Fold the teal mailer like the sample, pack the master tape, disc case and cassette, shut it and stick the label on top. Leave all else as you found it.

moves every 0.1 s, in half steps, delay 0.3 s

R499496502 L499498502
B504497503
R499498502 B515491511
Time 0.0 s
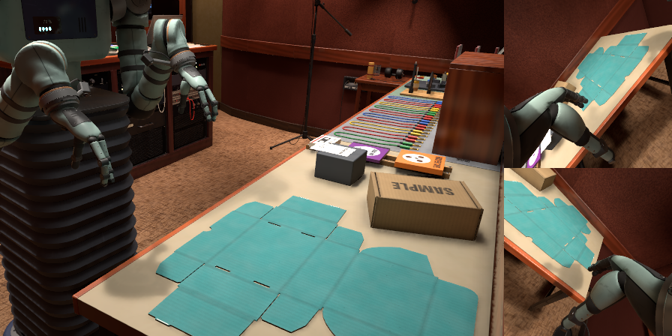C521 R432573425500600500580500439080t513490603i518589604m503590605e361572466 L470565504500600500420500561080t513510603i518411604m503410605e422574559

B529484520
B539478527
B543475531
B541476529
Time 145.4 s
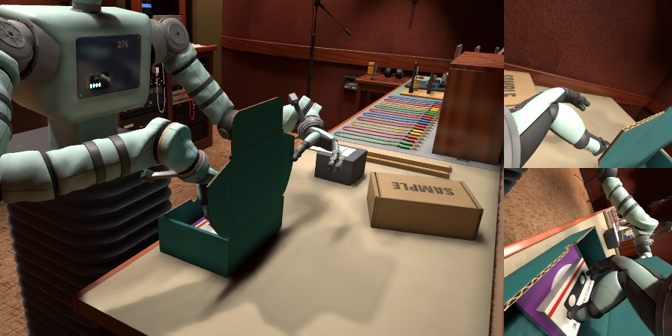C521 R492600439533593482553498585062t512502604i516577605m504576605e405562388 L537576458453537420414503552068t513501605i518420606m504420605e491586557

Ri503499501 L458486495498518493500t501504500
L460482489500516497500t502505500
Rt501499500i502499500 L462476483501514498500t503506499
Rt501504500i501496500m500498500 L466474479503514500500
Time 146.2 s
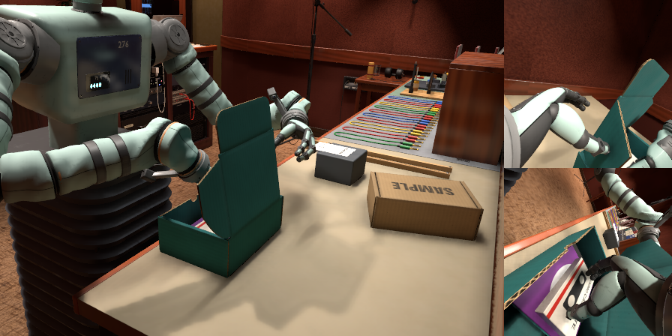C521 R492600439533593481553498584061t512502605i517576605m504575605e405562388 L520570456440541431429514569069t511502604i518420606m504420605e491586557

Rt502500500i501498501m500502500 Lt503500500
Rt502496500i501500500m500503500 L497496498t502496501i500502500m500503500
Rt502495500i501501500 L493490489502500501500t500493501i500504500m500505500
Rt502495500 L486484482502500504500t500493501i500504500
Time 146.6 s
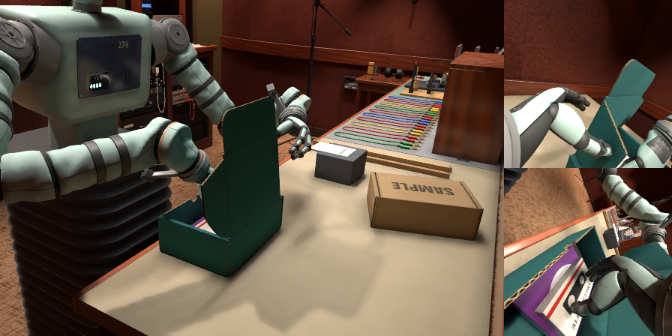C521 R492599439533593482553498585049t511511605i516573605m504572605e405562388 L519569455439540432430513571072t513504604i518420606m504420605e491586557

Rt502495500i501502500m500501500 L484484478i500504500m500505500
Rt502495500 L484488478498500503500t501496500i500504500m500505500
L489492479496500505500i500504500m500505500
L490494480496500505500t502497500i500504500m500505500
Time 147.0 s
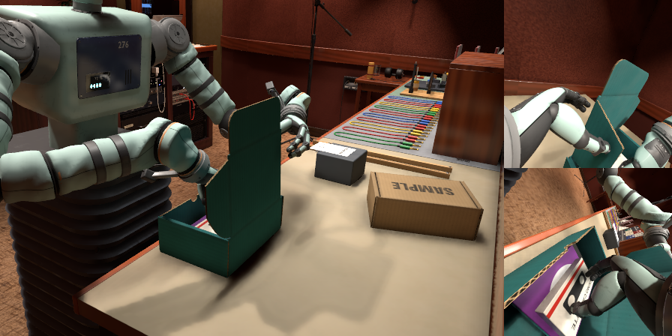C521 R492599439533593482553498585053t511508605i516574605m504575605e405562388 L517567453438540433430511571062t511499605i518424606m504424605e493585554

L491494483t502501500i500504500m500505500
L493492487498500503500i500504500m500505500
L496492489498500503500i500505500m500505500
L496494492496500502500i500505500m500505500
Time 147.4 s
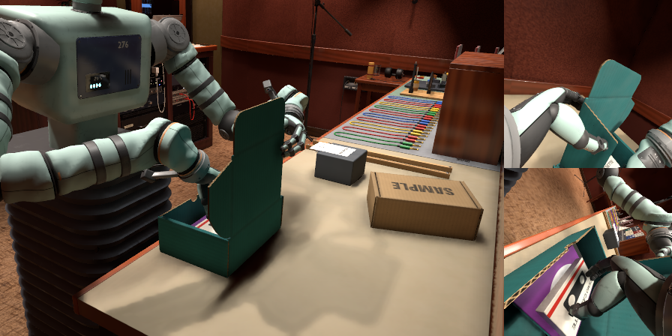C521 R492600439533593482553498585056t511506605i516574605m504575605e405562388 L515566448436537432430511571054t511496604i518429606m504430605e492585551

Rm500501500 L496496495i500505500m500505500
L498496496i500505500m500505500
Rt501498500 Li500506500m500505500
Li500500499m500506500
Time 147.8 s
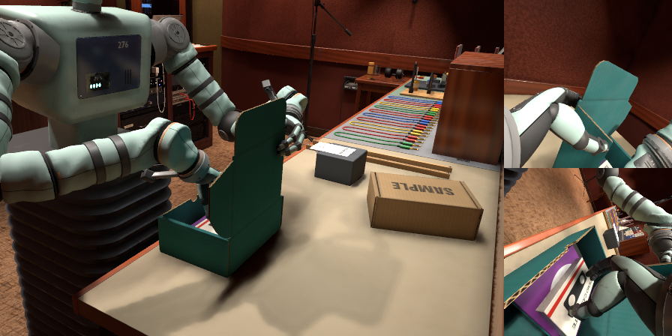C521 R492600439533593482553498585057t511505605i516574605m504576605e405562388 L514565446436534432431511571050t511498604i518435606m504437605e492585550

Lt502491500i500504499m500502499
Lt502490500m500500499
Lt502490501i500505500m500501499
Lt501492500i500506499m500504499
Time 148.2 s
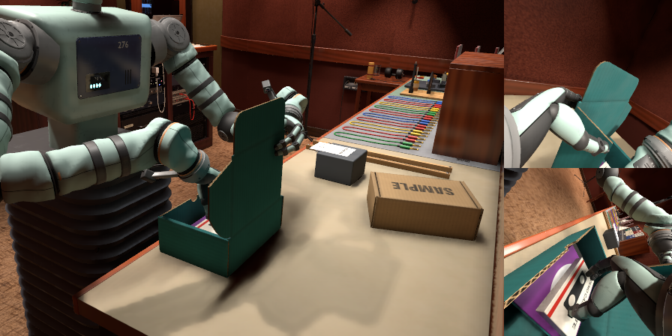C521 R492600439533593482553498585058t511504605i516574605m504576605e405562388 L514565446436534432430511571047t511500604i517438605m504441606e492585549

Li500506499m500505499
Lt500494500i500506499
Lt500493500i500507499m500504500
Lt500492500i500507499m500504500
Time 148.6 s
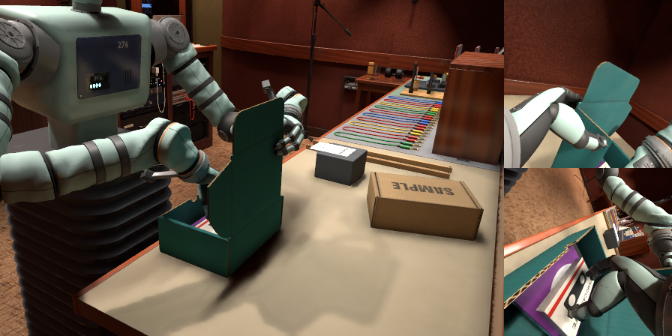C521 R492600439533593482553498585059t511504605i516575605m504576605e405562388 L514565446436534431430511571037t512492605i518441605m504443605e492585549

Lt500490499i500508499m500505500
Lt500489499i500509499m500506499
Lt500488498i500510498m500507498
Lt500488498i499511497m500507498
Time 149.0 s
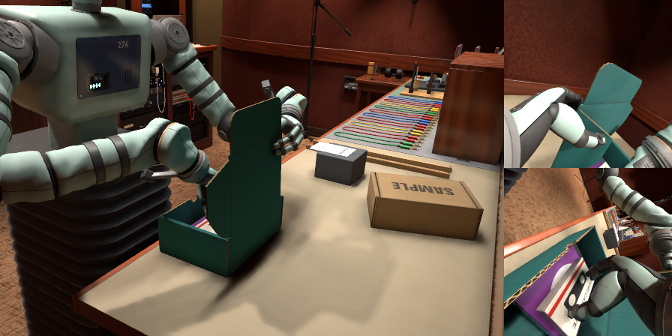C521 R492600439533593482553498585059t511503604i516575605m504576605e405562388 L514565445436534431430511571030t512488605i518445605m504446605e492585549

Lt500488498i499511497m500507499
Lt501489498i499511497m500507499
Lt501489497i499511496m500507498
Lt501488497i499511496m500508497
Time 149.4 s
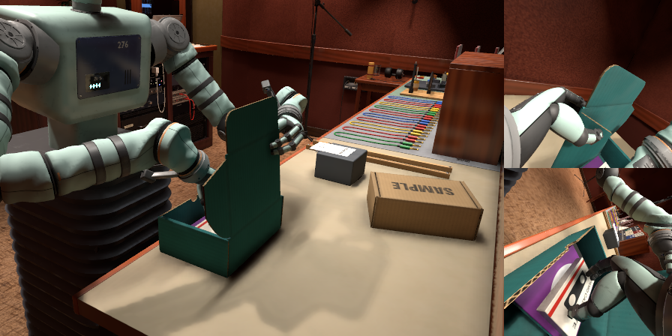C521 R492600439533593482553498585060t511503604i516575605m504576605e405562388 L513565445436534431430511571015t512480604i518452604m504452604e492585549

Lt500488497i500511496m500507497
Lt500487496i500511496m500507497
Lt500490497i500508497m501505498
Rt502499500i502502500m500501500 Lt500496499i499502499m500501500
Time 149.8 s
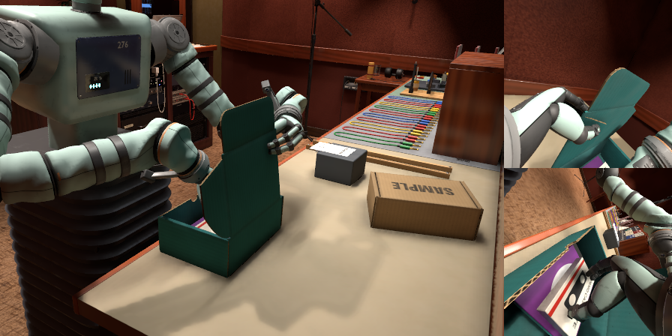C521 R492600438533593482553498585060t511503604i516575605m504576605e405562388 L513565445436534431430511571004t512474603i516458603m503458604e492585549

Rt502497500i502503500m500503500 Lt500500499i499499500m500499500
Rt501496500i502505500m500503500 Lt500501500i499498500m500498500
Rt502495500m500503500 Lt500502499i500498499m500497499
Rt502496500i502506500 Lt500502500i500498499m500497499
Rt502497500 Lt500504500i499493500m500493500
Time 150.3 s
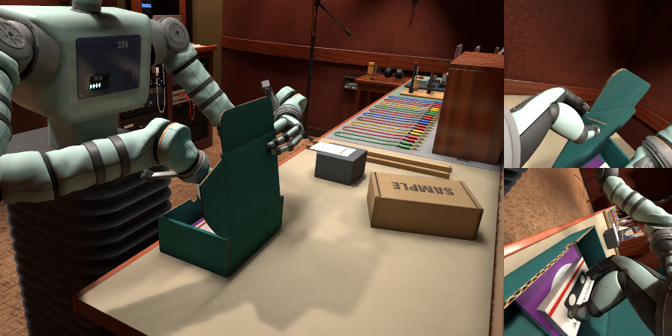C521 R492600438533593482553498585061t511503604i516575605m503578605e405562388 L514565445436534431430511571006t512476603i517457604m503457604e492585549

Ri503503500 Lt501511500i500482500m500482500
Rt503499500 Lt501519500i500476500m500475500
Ri503499501 Lt502524499i501470498m501478500
Rt503500500i503497501 Lt501523498i501483500m501485501
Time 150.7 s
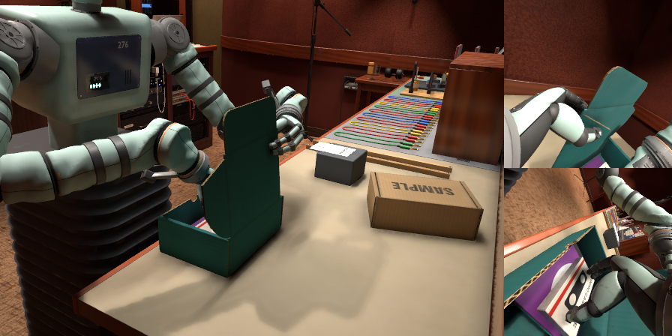C521 R492600439533593481553498585070t511498604i516582605m503580605e405562388 L514565446436534431430511571019t512481604i516449604m503450604e492585549

Rt503501500 Lt502517498i501495501m500493501
Rt503501500i502495501 Lt501509498
Rt503502501 Lt500496501i500503501
Ri502494501 Lt499490502
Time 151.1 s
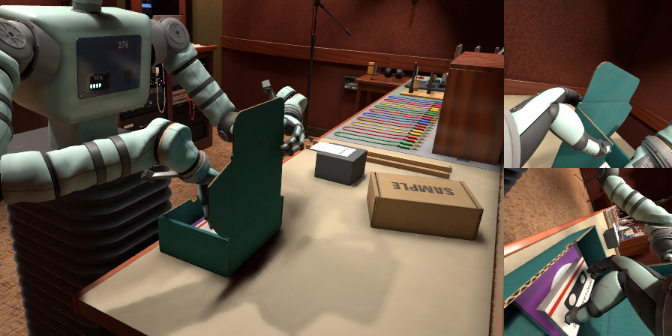C521 R492600439533593481553498585073t512497604i518584605m503580605e405562388 L514565446436534431430511571073t513508603i517420604m504425605e492585549

Rt503503501i502493501 Lt499489503
Rt502503501i501496501m500499500 L500498503t499491502
Rt501508501i500494501m500498500 L510496520t499493501
Rt501513501i500491501m500496500 L522492540
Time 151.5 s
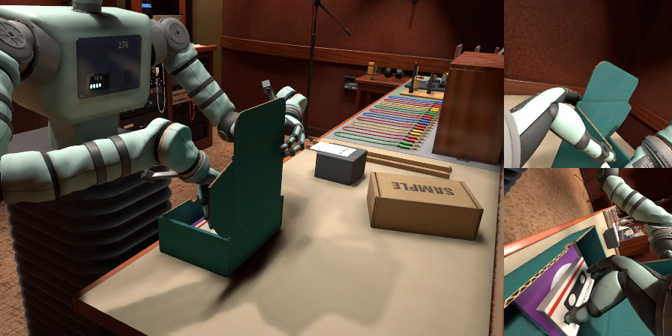C521 R492600439533593481553498585073t512496604i518583605m503580605e405562388 L514565446436534431430511571071t513507603i518423605m503423605e492585549

Rt501517501i500488502m500495500 L530490553t499500500
R496502499500500500500t502514501m500497500 L528492559500500497500t500502500e503494538
R484486498504498498500t503507500i501492501m500499500 L513498565502502481500t500501500e496500545
R468466496509498495500t502500500i501496500m500502500 L493504568505506461500t500498500e490502553
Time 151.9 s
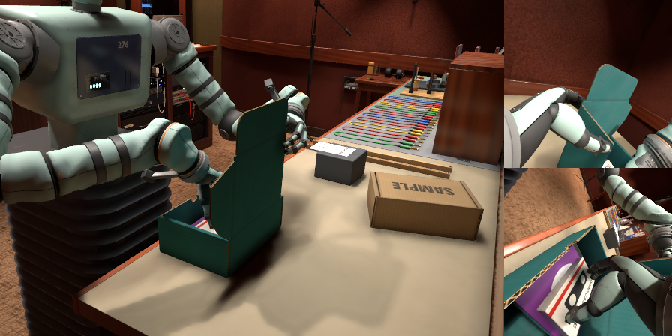C521 R492600439532593481553498585066t511501605i517582605m503577605e405562388 L517564451436534431430511571063t513499605i517424605m503423605e493584555

R449438494517500491500t501489499i501505499m500504500 L471508564506508446500t500496500
R439422491525504491500t500489499i500506499m500504500 L458510558505508438500t500497500
R443432476534518498500m500503500 L453514555506508436500
R456450459541532506500i500502500 L454516556506508436500
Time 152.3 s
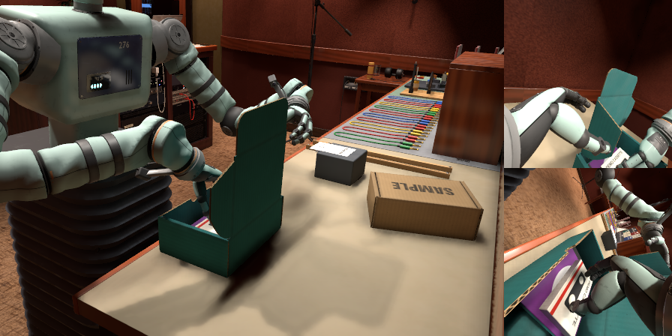C521 R487595438535592486553492585054t513509605i517574606m504576605e397559384 L519565466443548434435523573064t512500605i517424605m503423605e491585567

R469468448543540513500 L456518554506510436500e456514547
R476480446542544517500 L455518551508510438500e451514543
R479484446539544518500 L453518535509514439500
R478482447541544516500 L450520512511518440500
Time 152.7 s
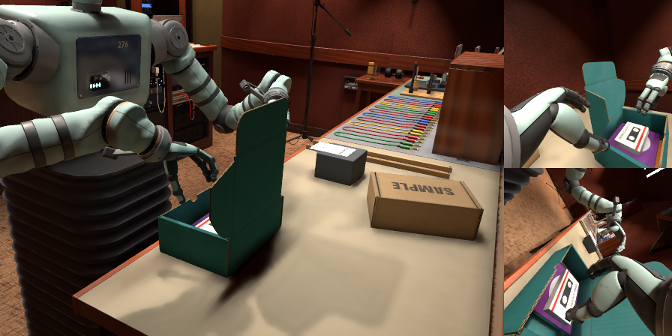C521 R477583434536593502563474573067t513499604i518579605m503580605e384553380 L511569477465570438453544577061t513498605i517424605m503423605e485586576

R478484447541544516500e450478502 L449520471516528447500
R478484447541542516500 L449520432524536453500
R478486447541542516500 L452520412527538455500e570486410
R478486447539544518500 L452520408527538458500e565482393
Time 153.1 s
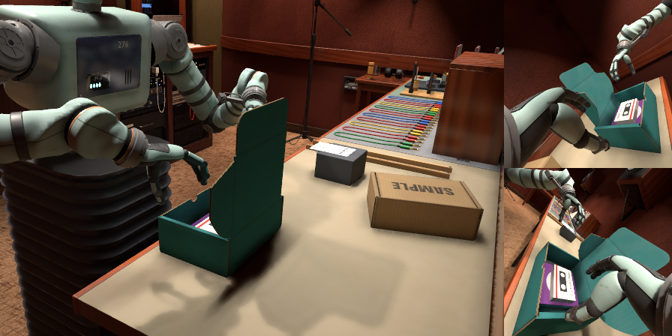C521 R471578421527593525588466533068t513499604i518580606m503580605e369545379 L501575483499585447489553584061t513498605i517424605m503423605e478589581

R476484449539544518500 L452522405527538458500e559476384
R475484450541542516500 L457526406527536462500e546472381
R478484450541542516500 L479534413525524471500e526476394
R488486447540540513500 L503540421520512480500
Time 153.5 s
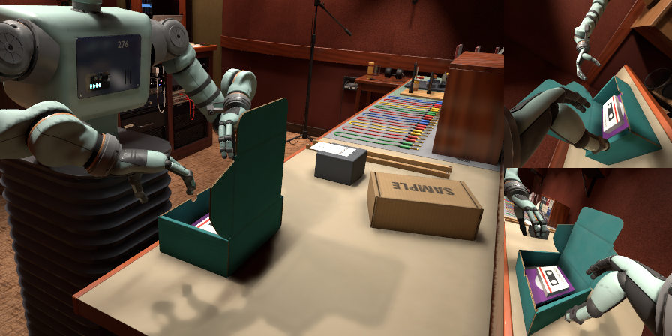C521 R467576411526587542596473497068t513499604i518580606m503580605e362539380 L492579467514591461525535590061t513498605i517424605m503423605e488587565

R517494445542532507500 L515544428517504488500
R548504444543524500500 L518544438513500493500
R573510448537514491500 L515542458506500495500
R587514456531504483500 L507536481502500497500
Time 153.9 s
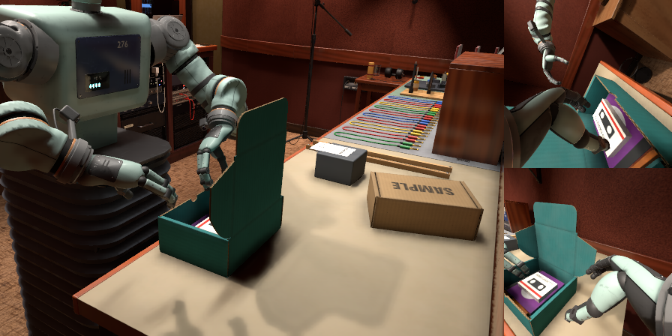C521 R464572398534572560590493458068t513499604i518580606m503580605e356533381 L489589446529593476547508588061t513498605i517424605m503423605e495580539

R588516464526500482500 L502530497
R579514473522500484500 L499524502
R557508481517502488500 L498512503
R536506490509502492500
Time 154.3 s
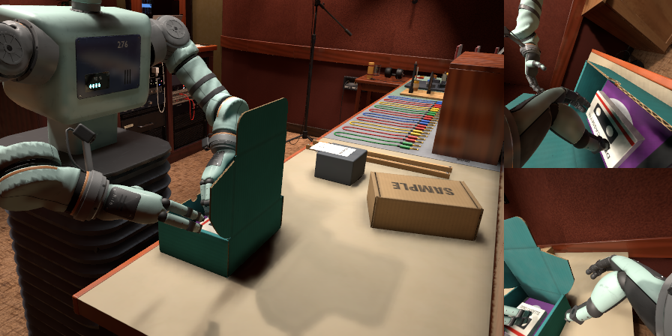C521 R481575387543550575587500450068t513499604i518580606m503580605e372554382 L492598438533593481548501588061t513498605i517424605m503423605e493581535

R518504496
L502508501t503501500
R502498501500500500500 Li503500500
R500496503
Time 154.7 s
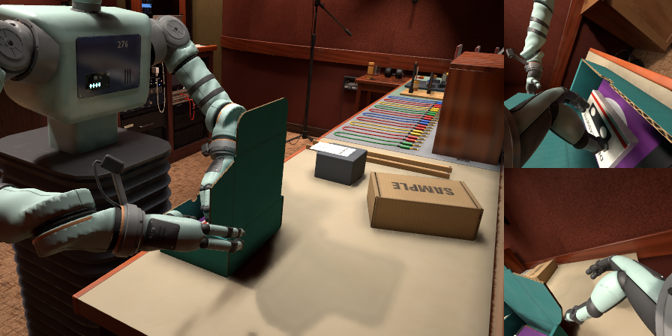C521 R492576383547537580587500450068t513499604i518580606m503580605e382562384 L491599438533592480548502588061t511497605i515423605m503423605e493581535

Lt504501500
R503498502 Li504501501
R524498506
R544498511500502503500 Lt504501500i504501501
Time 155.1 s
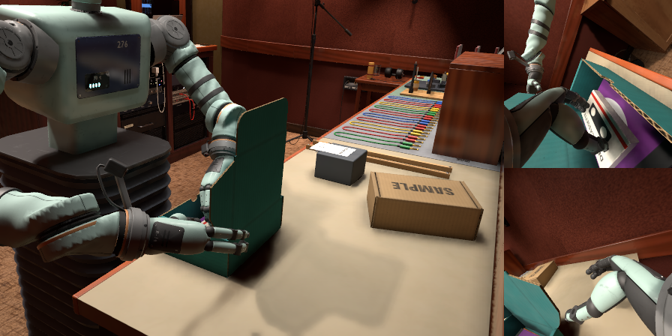C521 R492576383547537580587499450068t513499604i518580606m503580605e383562384 L491599438533592480548502588061t511498604i516423605m503423605e493581535

R544496529
R528496542 Lt504500500i504501500
R507496536500500500500 Lt504501500i504501500
R490494520
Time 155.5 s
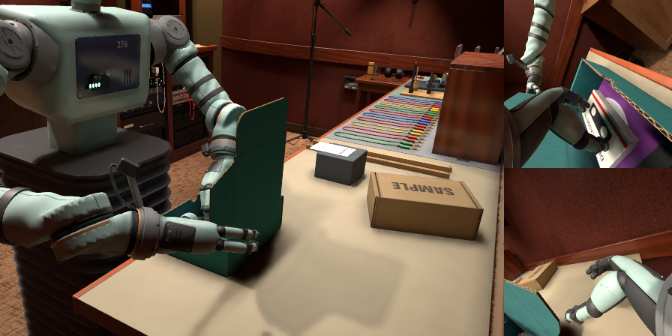C521 R498577384547538580586501449068t513499604i518580606m503580605e389562385 L492599438533592480548502588061t512498604i517423605m503423605e493581535

R478494516496496495500 Lt505501500
R473492519495492491500 Li504501501
R472492526493488487500
R473490532491486488500 Li504501501
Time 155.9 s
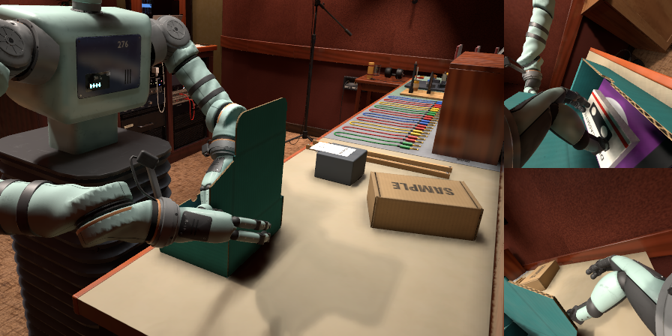C521 R499576390547538580586500449068t513499604i518580606m503580605e386562385 L492599438533592480548502588062t512498604i517423605m503423605e493581535

R477488536492484491500t501498500
R484486541495482494500t501496500
R490482543497484498500t502495500 Li504501500
R497476543498486499500t503494500 Lt503499501
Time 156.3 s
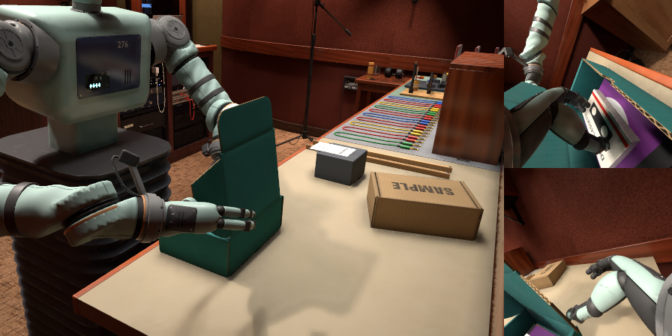C521 R494575395544538581590491456066t512501605i518580606m503580605e382565386 L492599438532592480548502588062t513498604i517423606m503423605e493581535

R504474541500486503500t503494499
R507476536502486504500t504495499 Lt502499501i504501500
R507484523500492503500 Li504501500
R503492510t504498500 Lt501499500i502501500
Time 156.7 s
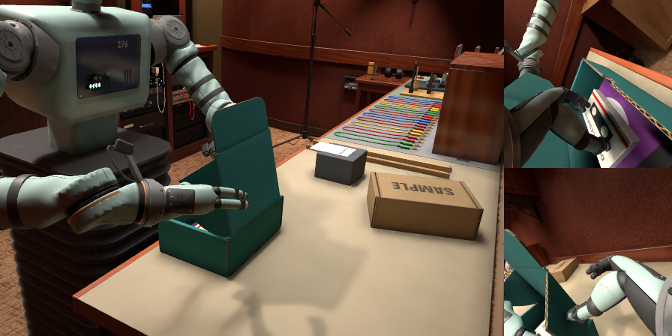C521 R491571405534540585594487469068t511499605i518580606m503580605e383564386 L492599438533592480547502588063t514499604i518424605m503423605e493581535

Rt504500500 Lt500495500i500504500m500502500
Lt500491500i499507501m500503500
R502496504t502504500i500498500m500497500 Lt500489501i499508501m500504500
R507490513502500501500t500507501i500496500m500495500 Lt501492500i500506501m500502500
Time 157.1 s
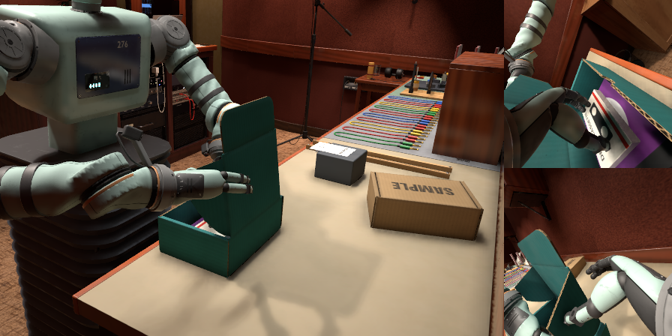C521 R492569408528540587596489474071t512496604i518580606m503580605e385563385 L491599438533592480548502588062t513499605i519423605m503423605e493581535

R511484521502500504500t500507501i500496500m500495500 Lt502496500i501504500m501500500
R513486525503500502500t500507500i500496500m500495500 Lt502499500i501503500m500498500
R514490524504500501500i500496500m500495500 Lt502501500i501502500
R514492521506500499500t502504500i500496500m500495500 Lt502502500
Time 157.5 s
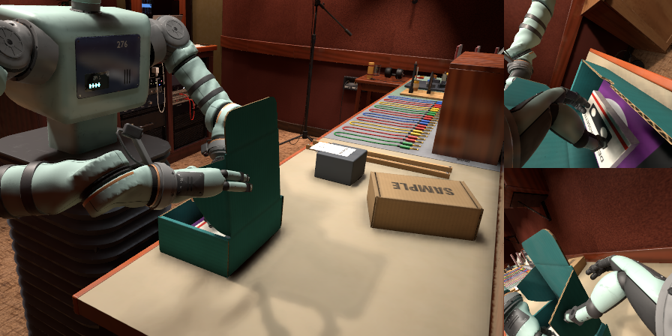C521 R492568410528540587596490474064t512500604i518577606m503576605e386562385 L491599438532592480548502588055t511493605i517424605m503427605e493581535

R514494521504502498500t502505500i500496500m500495500 Li501501501m500499500
R512494517504502498500t502500500i500496500m500495500 Lt502503500
R510492513504500498500i500496500m500495500e510498500
R509492512506500499500i500495500m500495500 Li501501500m500499500
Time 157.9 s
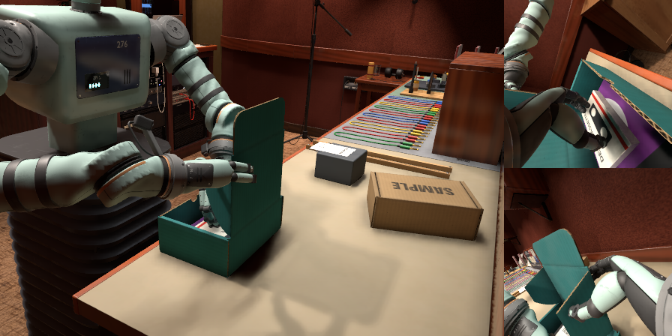C521 R495566414527537589596491474054t511505604i518572606m504571605e389562385 L491599438532592480548502588056t511493605i517424605m503425605e493581535

R507494508i500495500m500495500 Lt502503500
R504496505i500495500m500495500
R504496505i500495500m500495500
Ri500495500m500495500
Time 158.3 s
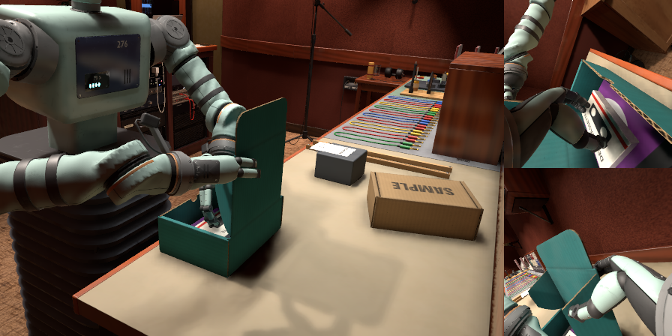C521 R497565417528534590596491474049t511504604i518567606m504564605e390562385 L491599438532592480548503588058t511494605i517424605m503424605e493581535

Ri500494500m500495500
Rt502510500i500496499m500499499
Rt502512500
Rt502512500i500497499m500499499
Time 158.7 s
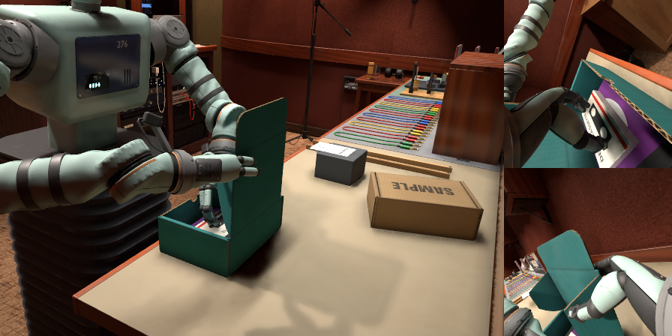C521 R498565417528534590596491473044t511503604i517561606m504559605e390562385 L491599438532592480548502588059t511496604i517423605m503424605e493581535

Rt501508500i500495499m500497500
Rt500506500i500493499m500496500
Rt500507500i500492499m500496500
Rt500509499i500492499m500496499
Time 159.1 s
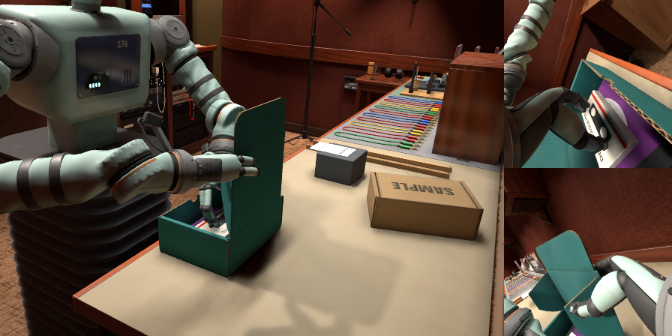C521 R498565417528534590596491473036t512510604i518560605m504558605e390562385 L491599438532592480548502588060t511496604i517423605m503424605e493581535

Rt500510499i500492499m500495499
Rt500511498i500492498m500494499
Rt500511498i500491497m500494499
Rt500511498i499490497m500494499
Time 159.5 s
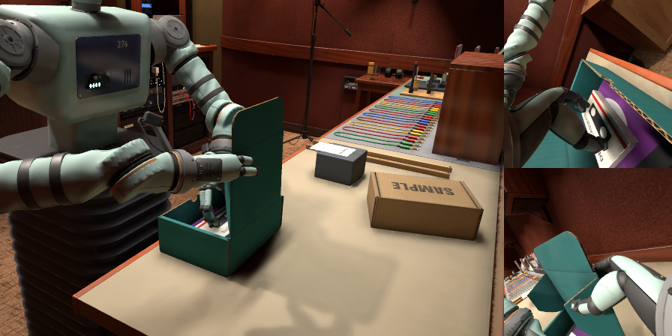C521 R498565417528534590596491473027t512515604i518555605m504554605e390562385 L491599438532592480548502588060t511496604i517423605m503424605e493581535

Rt500511498i499490497m500494498
Rt500511498i499491498m500494498
Rt501511497i500491497m500494498
Rt501511497i500490497m500494498
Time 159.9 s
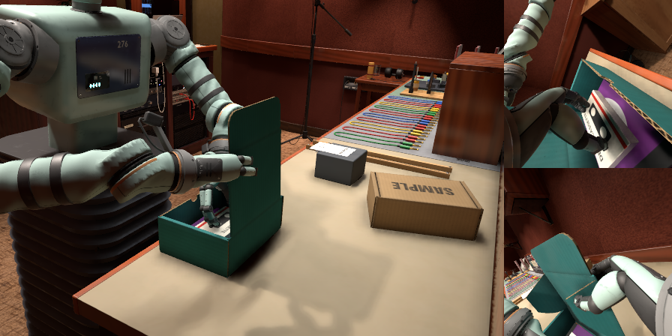C521 R498565417528534590596491473014t512522603i517549604m503549604e391562385 L491599438532592480548502588060t511496604i517423605m503424605e493581535

Rt501510497i500490497m501493498
Rt501511496i499490496
Rt501514496i499489496m500493498
R498498499502500501500t501516494i499488495m500493497 Li501501500
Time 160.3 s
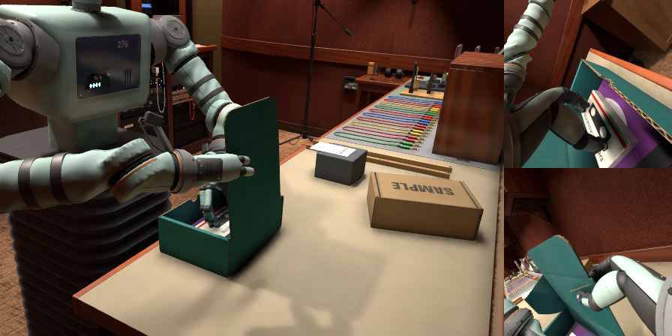C521 R498565417528534590596491473004t512528603i518545603m503545603e391562385 L491599438532592480548502588060t511497604i517423605m503424605e493581535

R506498495505500506500t501518494i499488495m500492497 Lt502502500i501500500m500499500
R515496494507500513500t501520492i497487494m501491496 Lt502503500i501499501m500497500
R519496492509500517500t501522492 Lt502505500i501498501m500496500
R520498490509500517500t501520493i496489496m500493497 Li501497500
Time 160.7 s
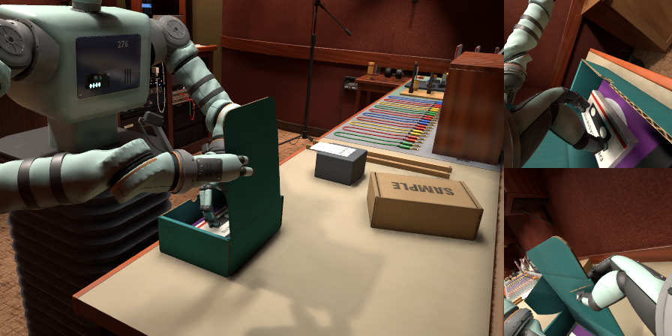C521 R498565417528533590596492473003t512527603i520543604m504542604e391562385 L491599438532592480548502588060t511497604i517423605m503424605e493581535

R520498490509500517500t502524490i495489495m498493496 Lt502504500
R519500492509500517500t502527489i496487494m499492496 L500506503i502496500
R519504492509500517500t502521492i500490494m500493496 L496488515498500503500t503503500
R517506491509500517500t503522491i502489494 L490464533492500507500i503496500
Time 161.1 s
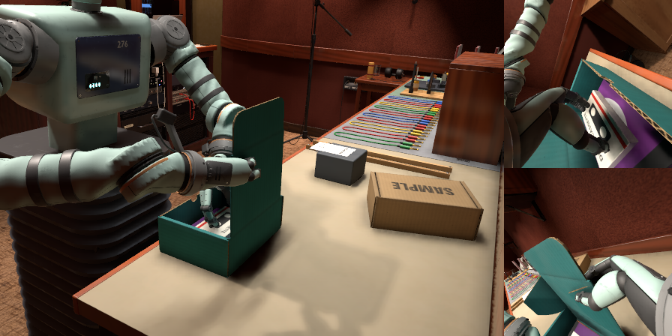C521 R502565415524530592596506473003t512526604i519541604m505541604e397557384 L491599438532592480548503588066t511500604i516422605m503420605e493581535

R510504497t502525489i500488493m499492495 L485434552484500511500t501500500i501500500e505508546
R500500503500500503500t502528488i499486493m500491495 L486418567479498517500i500501500
Rt503529486i501485492m500490494 L502424580481484528500t499499500i499502500
L522438586482470539500t499499500i499501500
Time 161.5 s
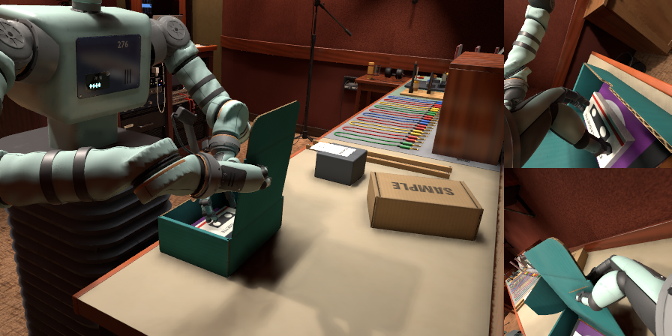C521 R506565412521526594594520474003t512526604i516541604m504541604e401555383 L490594443529593476548508587071t514503604i519418605m503420605e493583542

R500500503i499486493 L537450587483462545500e483512588
L544458584486458547500e476510583
L546460584488456549500e475504582
L546462584486456547500e474500579
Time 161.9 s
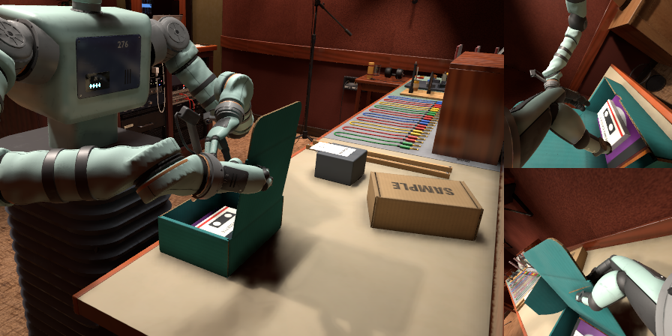C521 R506565413521526594594521474002t512526604i517541604m505541604e401555383 L491580460513593465530531590069t513502604i518420605m503420605e492584560

L545462583486456547500e473498575
L548462572489456547500e482492559
L564458532496458548500e519476517
L581456487505460546500e561460474
